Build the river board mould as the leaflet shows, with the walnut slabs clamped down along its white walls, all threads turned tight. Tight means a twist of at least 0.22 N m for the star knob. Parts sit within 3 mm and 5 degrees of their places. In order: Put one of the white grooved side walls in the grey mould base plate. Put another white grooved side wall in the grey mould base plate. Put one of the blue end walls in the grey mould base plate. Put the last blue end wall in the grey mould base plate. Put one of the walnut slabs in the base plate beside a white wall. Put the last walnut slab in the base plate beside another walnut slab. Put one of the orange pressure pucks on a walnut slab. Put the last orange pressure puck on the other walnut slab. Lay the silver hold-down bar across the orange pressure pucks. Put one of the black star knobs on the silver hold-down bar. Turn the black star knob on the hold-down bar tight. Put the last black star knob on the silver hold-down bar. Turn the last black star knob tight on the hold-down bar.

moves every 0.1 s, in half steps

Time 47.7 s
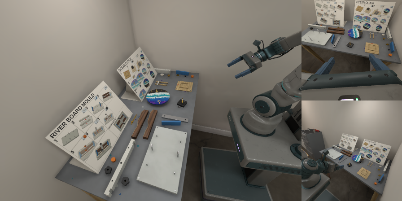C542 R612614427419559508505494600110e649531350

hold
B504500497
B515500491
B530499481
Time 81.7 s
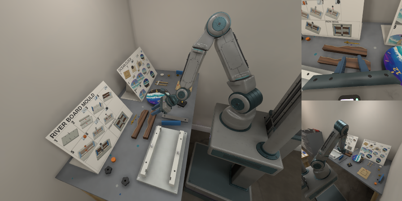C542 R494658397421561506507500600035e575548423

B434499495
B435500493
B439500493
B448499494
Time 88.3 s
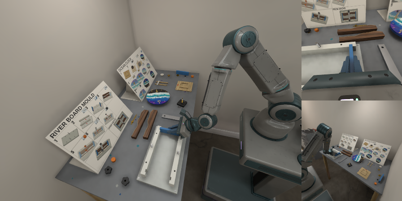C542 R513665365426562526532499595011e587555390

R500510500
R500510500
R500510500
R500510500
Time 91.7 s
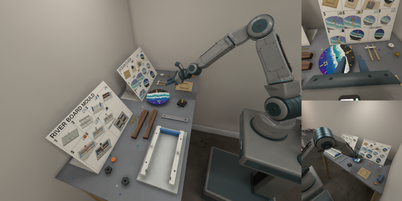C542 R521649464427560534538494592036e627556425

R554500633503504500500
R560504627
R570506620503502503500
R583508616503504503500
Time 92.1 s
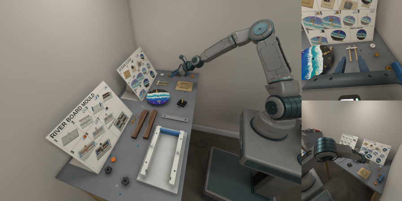C542 R533649490428559536539492592036e640565436

R592510608504504501500
R598512600
R604516594503502500500
R607516589
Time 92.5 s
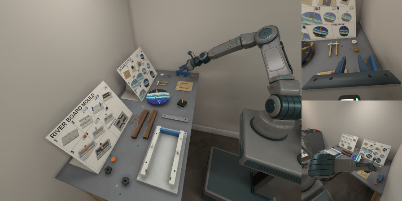C542 R552652512428558539541491591036e655575442

R601516580503502500500e574552517
R582516565e559550514
R557526542501502501500e540542511
R528524522500502500500e520530508
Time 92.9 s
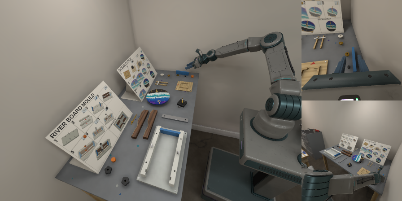C542 R569656525428557540542490590036e668584445

R510514507e507514504
Re501502501
R500500500
hold
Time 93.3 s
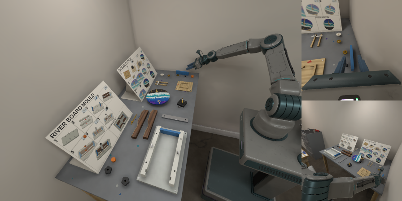C542 R571657526429557540543490590036e669586446

R492510506
R476526513
R463542520501498499500
R461546523
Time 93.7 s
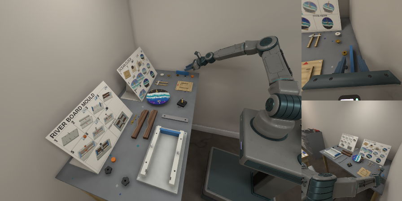C542 R566662529429557540542490590036e664591449

R466542520
R472534514
R479526510
hold
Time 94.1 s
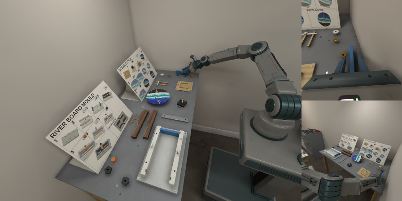C542 R560670532429558540542489590036e658598452

hold
hold
R500500500500500500464
hold
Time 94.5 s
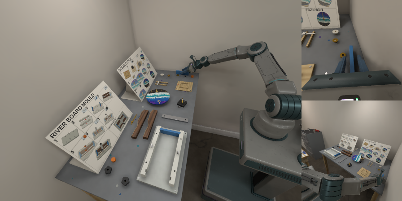C542 R560670532429558540542489590021e658598452

hold
hold
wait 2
R497476494
R493454487
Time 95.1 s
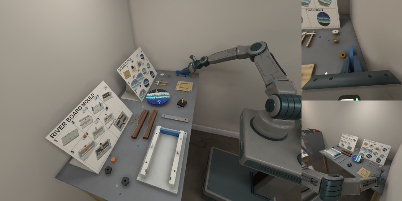C542 R560669532429558540542489590011e658597452

R487442476
R479450459
R463456435500498500500
R449462410499498501500
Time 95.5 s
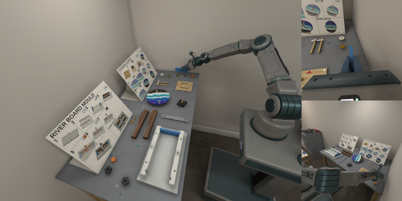C542 R556658524429557540542489590011e656585448

R437466390
R436466383497498500500
R434464379497496500500
R434464379
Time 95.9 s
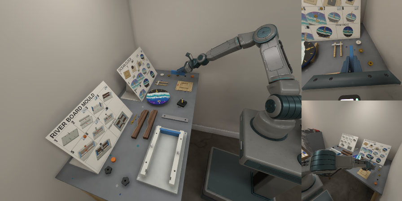C542 R543651501428558538540490591011e649570440

R436470374499498501500
R439474372499498501500e446438444
R443480370499498501500e445444442
R447484369497498500500e445448442
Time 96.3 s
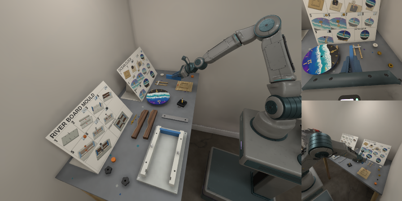C542 R531646475427557537539491592011e638557428

R451490367497498500500e446454444
R453494366497496500500e445462442
R455498363e445468442
R458498363499498501500e446472441
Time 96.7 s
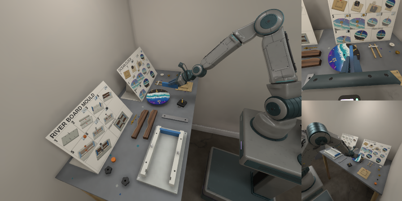C542 R521644447426558535538493592011e627549417

R458500363499498501500e445476442
R458500363496498501500e445482442
R458500363
R460500364499498501500
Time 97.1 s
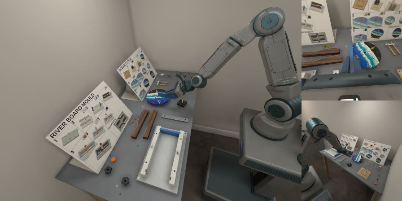C542 R513644419425558533537495593011e616544405

R458500363499496501500
R458500363
R461500363497498500500
R462502362497498500500
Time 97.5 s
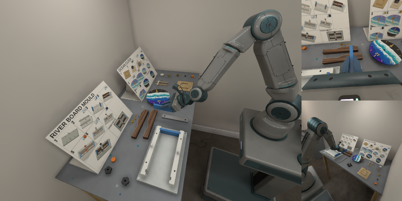C542 R505644391424558531535495593011e604545394

R465502362496498501500
R470504360
R472506360499498501500
R477510359499498501500
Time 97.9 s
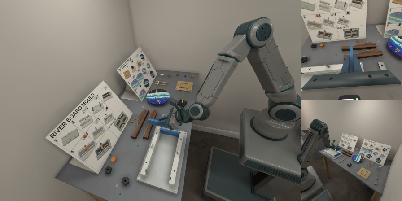C542 R499645363424558530535497594011e592548384

R482512359497498500500
R485512359497498500500e440538444
R488512359499496501500e442542439
R489514363497498503500e444544434
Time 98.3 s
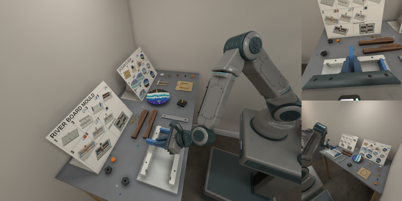C542 R496648334423558528533498594011e580556372

R491514367497498503500
R492514380497498500500
R495524417
R497530455
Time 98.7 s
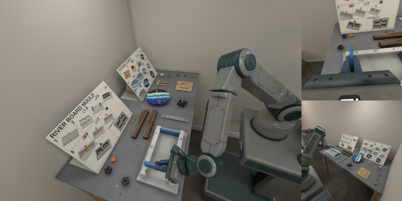C542 R494651310423558526532500595011e571565358

R499522484
hold
hold
hold
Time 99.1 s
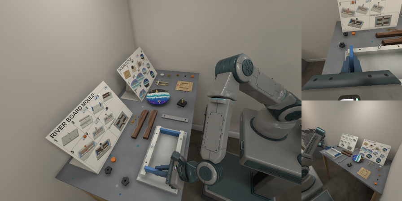C542 R494654308423558526532500595011e569567356

R499500501
R499502501
R500506503
R500508503
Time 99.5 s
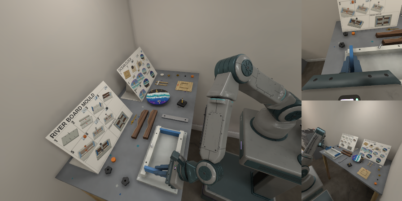C542 R494655308423558526532500595011e569567356

R500508503501500499500
R499506501
R500504500
R500504500
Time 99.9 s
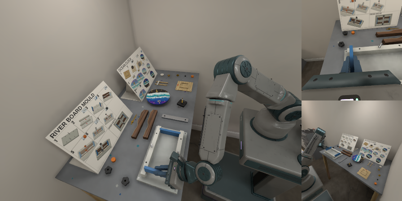C542 R494656308423558527532499595011e569568356

hold
R500504500
R500504500
R500508500
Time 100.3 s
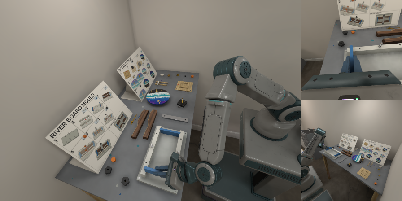C542 R493657308423558527532499595011e568569356

R501510501
R501510501
R500510500
R500510500
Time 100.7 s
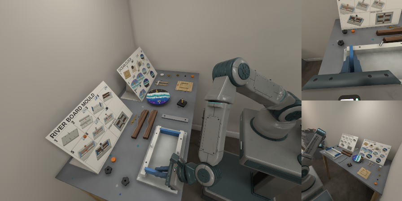C542 R494660308423558527532499595011e567570356

R500512500
R501510501
R501510501
R500510500
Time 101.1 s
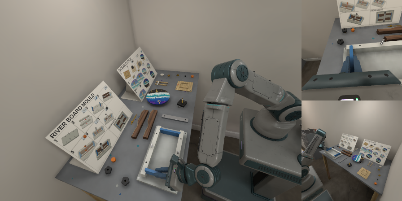C542 R494662308423558526532499595011e567571355

R500510500
R500510500
R500510500
R500512500
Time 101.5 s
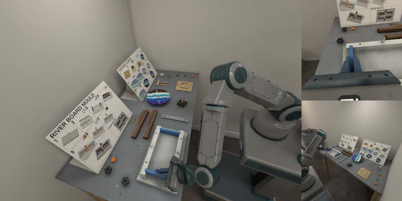C542 R494664308423558527532499595011e566573355

R500510500
R501510501
R501508501
R501506501
R500500500
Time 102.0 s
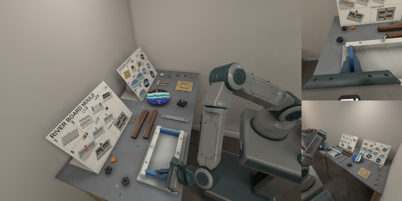C542 R494666308423558526532499595011e565574354

hold
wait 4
R501500501500500500517
hold
hold
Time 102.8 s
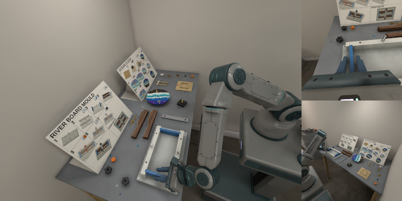C542 R494666308423558526532499595028e565574354

hold
R501492499
R510470499
R520450506499504499528
R528442528494516492500
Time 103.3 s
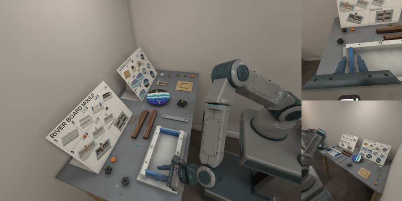C542 R496660309423558527533499594048e568570355

R534444556491530483500
R537442585487544476500
R540442604483552472500
R536450614479556470500e539464569
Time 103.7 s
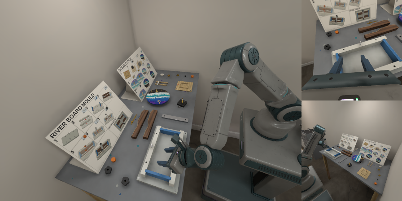C542 R503649324442571540557500582056e576559364

R525462620476556473500e529478573
R509478624473558476500e519494575
R501490627472558478500
R494500629469558480500
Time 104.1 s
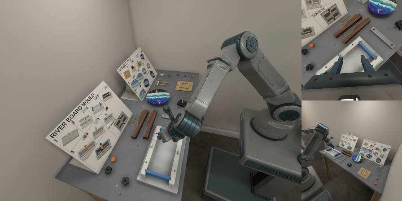C542 R506643349473586543585500553056e581557379

R487506627467556485500
R478514622466556489500
R468522615465556493500
R455536605465556496500
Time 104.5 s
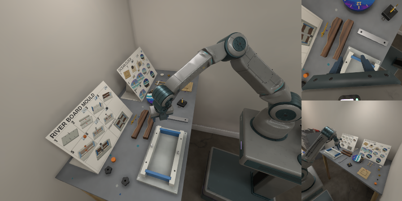C542 R502646373496596526599500515056e580563394

R445546595466556500500e471576564
R440552584469552503500
R444552568473544504500
R462548544482530504500
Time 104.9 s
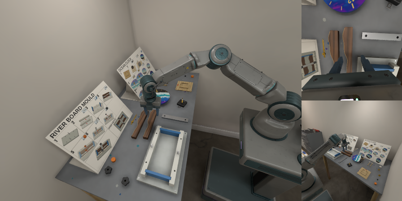C542 R490656391501600504598500478056e574579405

R479538521490516504500
R493520507
hold
hold
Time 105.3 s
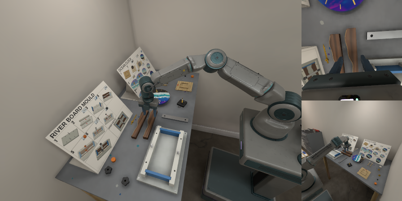C542 R487661393500600500596500471056e573583407

hold
hold
R500520497501500499500
R501540493
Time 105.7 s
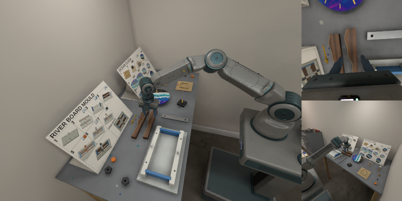C542 R488663393500600501596500471056e572583406

R501552493
R501548496500498500500
R501540499
R501532499
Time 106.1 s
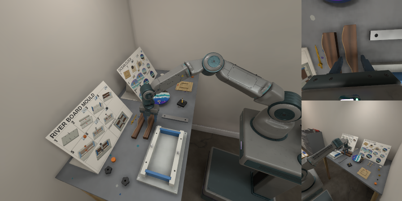C542 R488673392500600501596500472056e571587407

R500518500
R500506500
hold
R500500500501500499460
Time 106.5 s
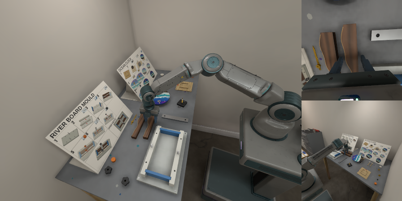C542 R488674392500600501596500472053e570588407

R501500501501500499460
R500500500500500500462
hold
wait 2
R500476500
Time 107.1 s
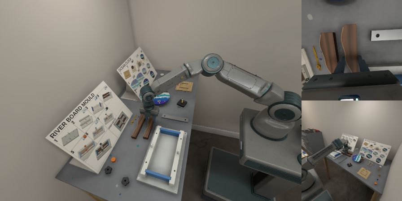C542 R488674392501600501596500472038e570589407

R500454500
R500438500500496500500
R503442500500486500500
R500438500500468500500
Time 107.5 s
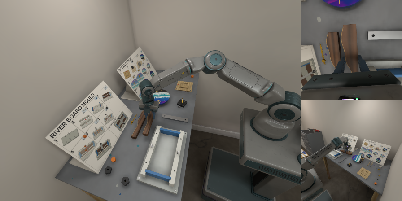C542 R488664392501600501597500476038e572584406

R501436499500452500500
R497436494500442500500
R491440486501436499500
R483454472501434499500
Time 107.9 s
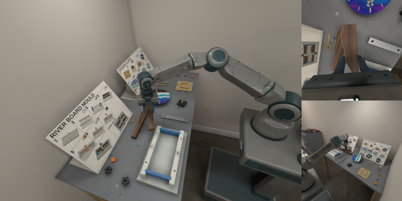C542 R487651391500600501599500515038e573581405

R476468459500434500500
R467486448500434500500
R461494439501434501500
R459500434501434501500
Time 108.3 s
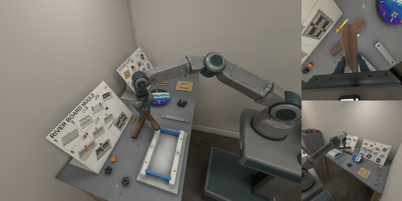C542 R481647381500600501581499558038e567585398

R461498434500434500500
R467500437500434500500
R476500436501434501500
R487500439501432501500
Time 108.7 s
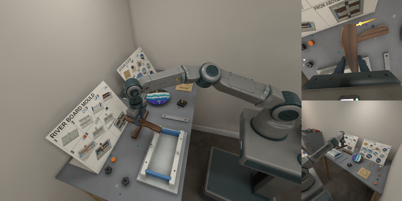C542 R474647368500600501546499589038e560591386

R494498441500432500500
R504500445500434500500
R515500445500434500500
R528498446500434500500
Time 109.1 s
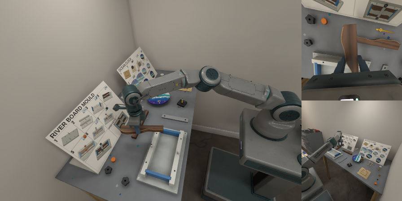C542 R474647356500600501499499600038e559591382

R537498449500434500500
R545500452500434500500
R555498453500434500500
R561498453500434500500e519484532
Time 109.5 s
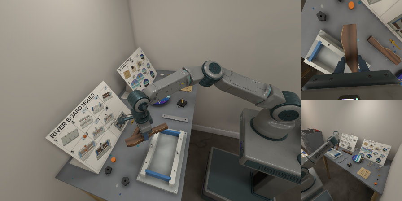C542 R483647346499600500453499588038e562587386

R563500453500434500500
R561500456499434499500
R559502457499436499500
R542520469501440499500
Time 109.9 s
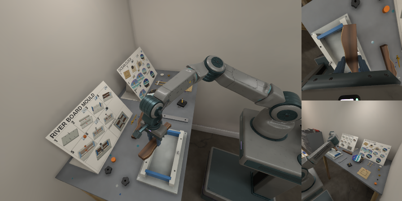C542 R496647336499600499418500557038e565584392

R524538484501446499500
R508548494500462500500
R501544499500482500500
R501526501500494500500
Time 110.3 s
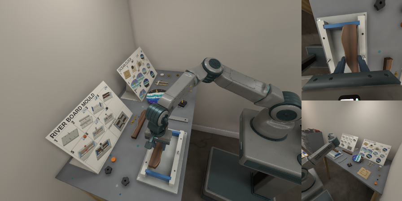C542 R499656334500600500405500532038e564588394

R500510500
hold
hold
hold
R500502497501500499500
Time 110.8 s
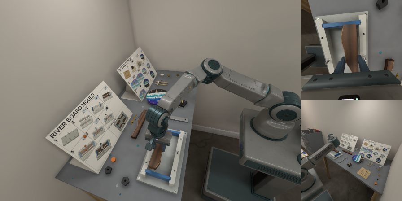C542 R499657334500600500405500532038e564589394

R500506497503498497500
R500510497
R500510500
R501510501
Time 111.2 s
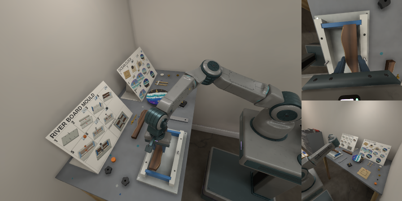C542 R499659334501600501405501531038e563590393

R500510500
R500510500
R500510500
R501510501
